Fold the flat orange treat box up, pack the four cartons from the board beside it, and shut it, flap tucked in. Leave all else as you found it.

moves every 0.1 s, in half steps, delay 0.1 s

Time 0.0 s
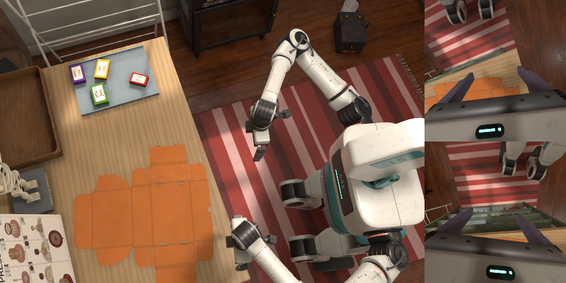C569 R552864394500600500510500401128e582809462 L535864300500600500510500401128e588803247

hold
R500494500 L500494500
R500480500e500482500 L500482500e500482500
R500464500e500464500 L500464500e500464500
R500454500e500456500 L500452500e500456500
R500452500e500456498 L500452500e500456502
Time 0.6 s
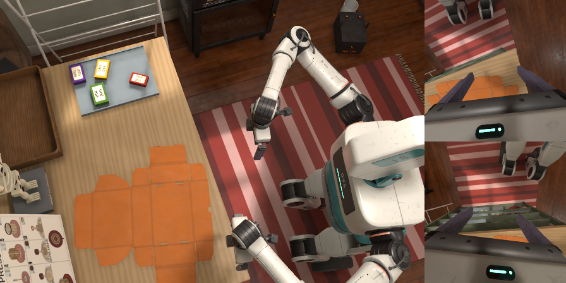C569 R552858394500600500510500401128e582805462 L535858300500600500510500401128e588799247

R500456500e500458498 L500456500e500458502
R500462500e500462500 L500462500e500462500
R500470500e500464502 L500470500e500464498
R500482500e500474502 L500484500e500474498
hold
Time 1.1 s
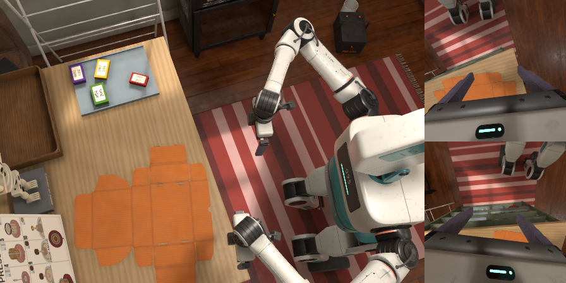C569 R552848394500600500510500401128e582793462 L535847300500600500510500401128e588788248

hold
hold
hold
hold
R500500500 B500500497
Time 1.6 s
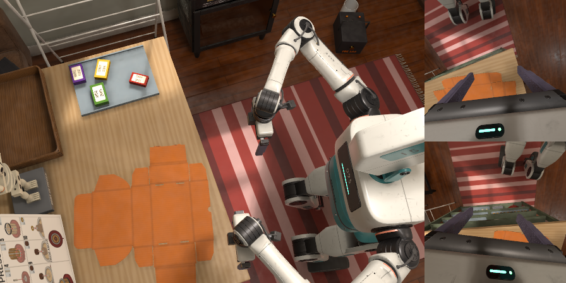C569 R552847394500600500510500401128e582792462 L535847300500600500510500401128e588787247

B500500489
B500500479
R500500502 B500500468
L500500502 B500500459
B500500451
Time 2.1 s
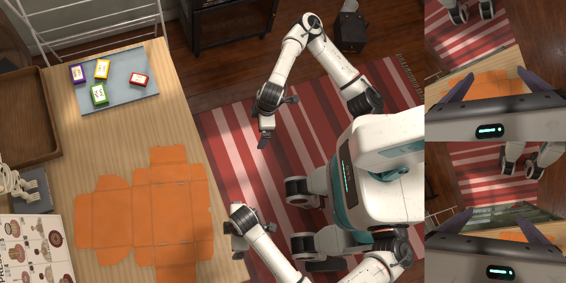C569 R556847402500600500503500400128e588792466 L531847309500600500503500400128e582787252

L500500502 B500500443
R500500502 L498498502 B500500437
B500500431
L500500502 B500500427
B500500424
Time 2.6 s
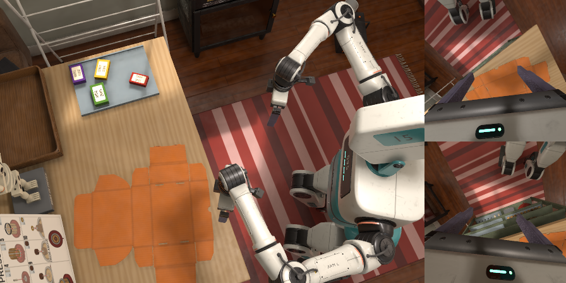C569 R571848423500600500479500402128e616792478 L525847340500600500479500402128e561787271

B500500422
B500500421
B500500422
B500500425
B500500429
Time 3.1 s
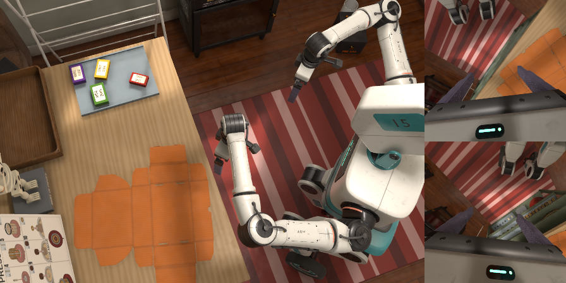C569 R596848445500600500451500413128e656792483 L527847379500600500451500413128e541787302

B500500433
B500500439
B500500446
B500500454
L500500498 B500500463
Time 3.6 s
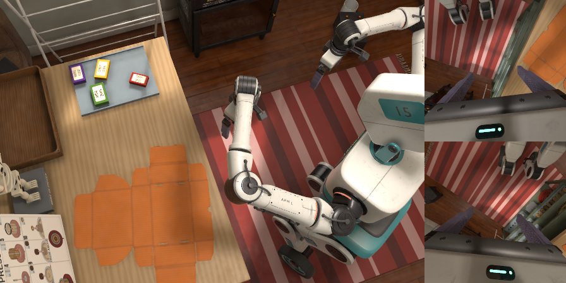C569 R620848456500600500432500427128e688792479 L537847407500600500432500427128e533787331

B500500472
R498500498 L498500498 B500500482
B500500492
L498500498 B504500498
B513500500
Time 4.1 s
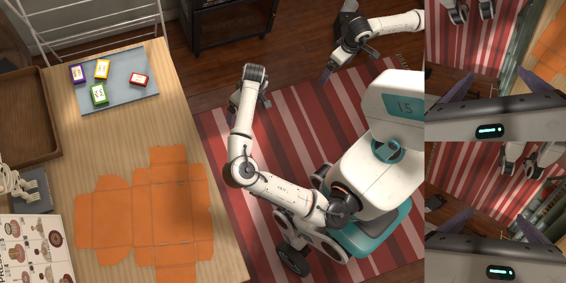C569 R627847458500600500426500432128e700792475 L542847416500600500426500432128e531787342

B523500501
L498502502 B533500501
B542500500
B550500499
B557500500
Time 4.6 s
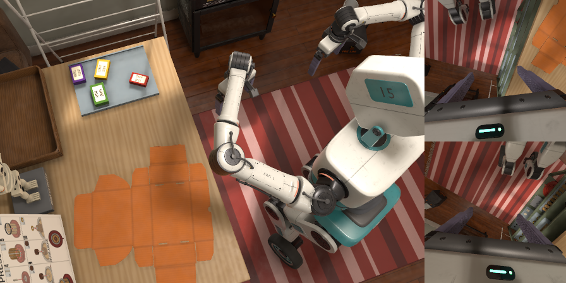C569 R616847470500600500426500432128e690792485 L530847428500600500427500432128e522787352

B562500500
R498500500 B565500500
B566500500
B565500501
B564500501
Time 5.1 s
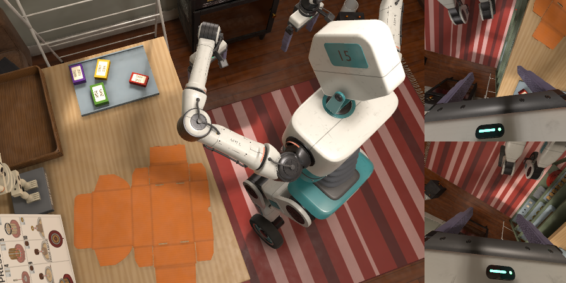C569 R592847496500600500426500432128e666792510 L506847454500600500427500432128e498787377

B561500500
B555500500
B548500500
B541500500
B533500500
